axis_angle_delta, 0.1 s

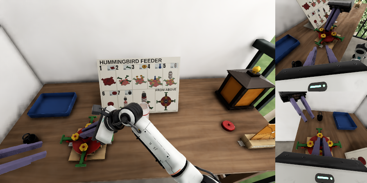R 421 196 854, 14 76 -63, 98 -18 0, 10. L 362 346 856, 53 -63 -57, -77 -64 0, 40. Base. Head -4 44. Camera 152 -6 1339, 72 -5 -69, -7 -100 0

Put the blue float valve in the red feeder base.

right position: 0.0 -0.1 -0.1; rotation: -0.89 0.45 -0.09 0.2; gripper: 0.0
left position: 0.5 -0.3 0.1; rotation: 0.00 0.01 1.00 0.5
base: 0.0 0.0 0.0
head: 0.1 0.0
